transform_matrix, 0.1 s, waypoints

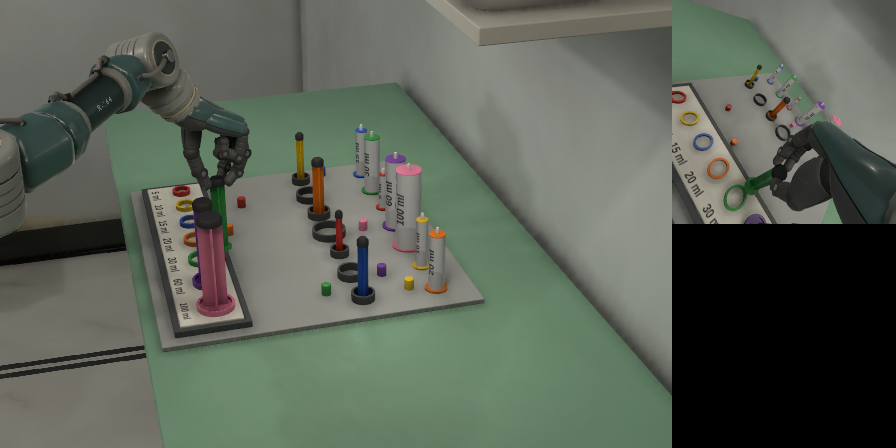R 470 -87 148, 1 0 -100, 80 60 1, 15, tips 15 31 124, 24 60 126, 5 61 125, -10 43 56, -22 42 51. Camera 590 -1510 805, 3 89 -46, 100 -4 -2
matrix: -0.602 0.799 0.006 0.470 0.799 0.602 0.001 -0.087 -0.003 0.005 -1.000 0.148; gripper: 0.015; thumb: 0.015 0.031 0.124; index: 0.024 0.060 0.126; middle: 0.005 0.061 0.125; ring: -0.010 0.043 0.056; little: -0.022 0.042 0.051

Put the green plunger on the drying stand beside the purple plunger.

matrix: -0.600 0.800 -0.004 0.443 0.800 0.600 0.006 -0.090 0.007 0.001 -1.000 0.144; gripper: 0.001; thumb: 0.017 0.042 0.121; index: 0.023 0.054 0.124; middle: 0.006 0.057 0.123; ring: -0.010 0.042 0.056; little: -0.021 0.042 0.051
